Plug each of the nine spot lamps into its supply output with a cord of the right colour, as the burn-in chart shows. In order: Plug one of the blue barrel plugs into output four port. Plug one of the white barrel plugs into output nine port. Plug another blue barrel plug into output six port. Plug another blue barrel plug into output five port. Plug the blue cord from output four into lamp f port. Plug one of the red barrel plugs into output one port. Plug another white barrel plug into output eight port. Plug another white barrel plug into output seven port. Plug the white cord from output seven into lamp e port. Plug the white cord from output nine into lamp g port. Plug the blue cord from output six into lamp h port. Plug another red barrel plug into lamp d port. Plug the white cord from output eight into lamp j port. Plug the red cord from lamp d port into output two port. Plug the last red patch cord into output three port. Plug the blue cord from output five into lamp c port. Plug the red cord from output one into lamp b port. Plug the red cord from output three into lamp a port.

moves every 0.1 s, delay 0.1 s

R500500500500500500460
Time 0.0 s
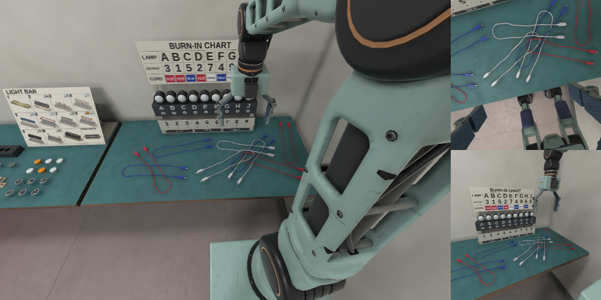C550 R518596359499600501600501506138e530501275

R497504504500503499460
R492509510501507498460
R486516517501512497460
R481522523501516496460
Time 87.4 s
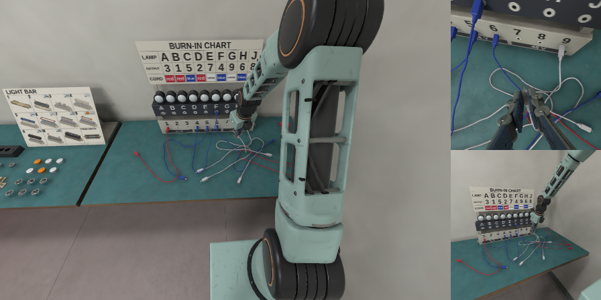C550 R518646401494592538593492535010e530519314

R503500530508522507500
R502503538507518507500
R500511539504511504500
R499518533
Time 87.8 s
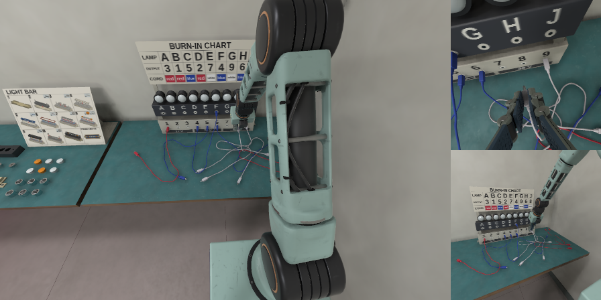C550 R519647414498587549600500505010e524525320

R499523521501500500500
R499525509
R500522502
R500517500
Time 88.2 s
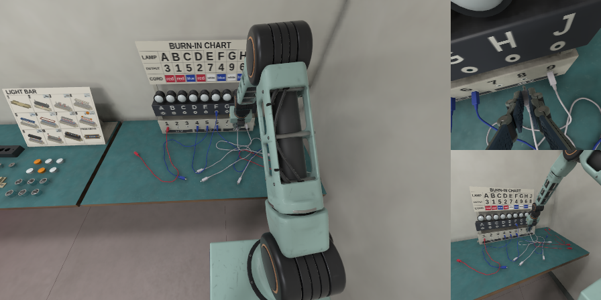C550 R519657422498587550600500504010e523533328

R500509499
hold
hold
hold
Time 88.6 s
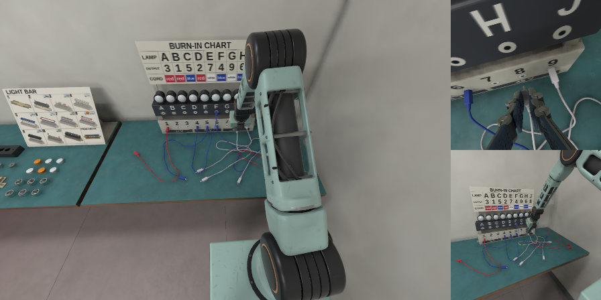C550 R519660422498587550600500504010e523534329

hold
R500500502
R501500504
R501500505
R500500504
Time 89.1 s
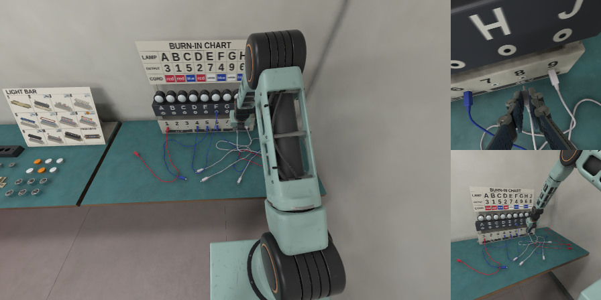C550 R519660424498587550600500504010e523535330

R500500504
R500500504
R500499505
R500499505
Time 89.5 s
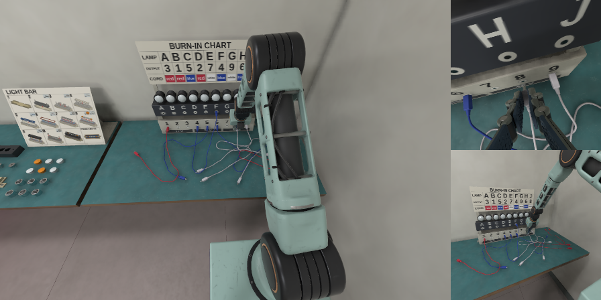C550 R519660425498587550600500504010e524536330

R500500504
R500500504
R500500505
R500500505
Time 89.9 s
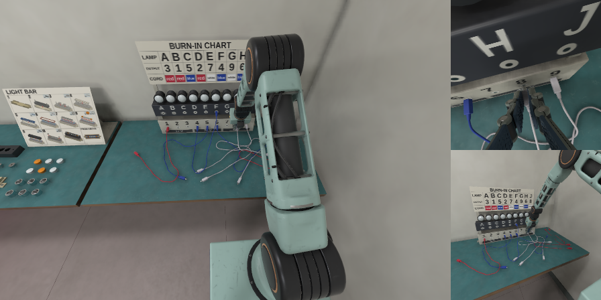C550 R519660427498587550600500504010e524537331

R500501505
R500501506
R499501507
R499501509
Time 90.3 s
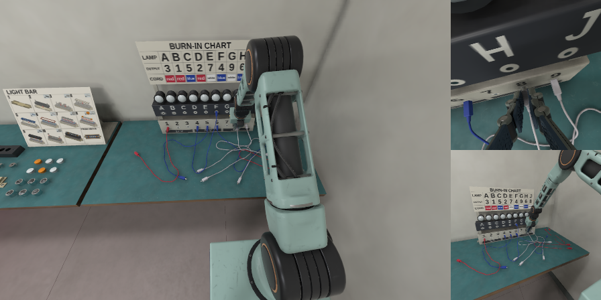C550 R519660428498587549600500504010e524537332

R499501509
R500501510
R499501511502500501500
R499501511
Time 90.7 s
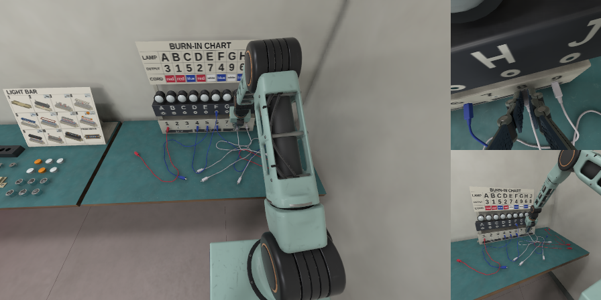C550 R519659430498587549600500504010e524538333

R499501511
R500502501500500500500
R500501501501500500500
hold
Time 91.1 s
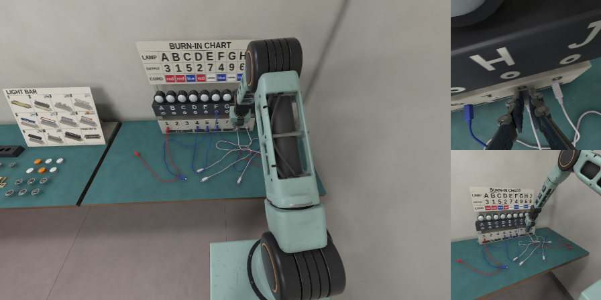C550 R519659429498587549600500504010e524538332

hold
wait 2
R500501502501500500500
R500501500
R500500499
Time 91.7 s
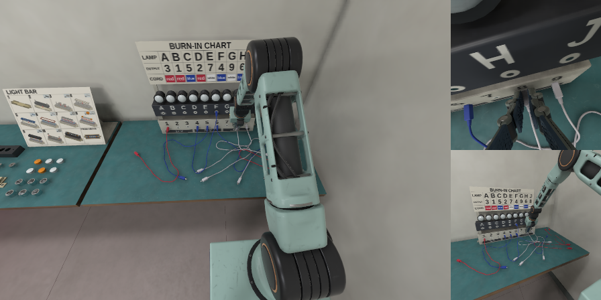C550 R519660429498587550600500504010e524538332

hold
hold
R500500499
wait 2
R500500499500500500519
hold
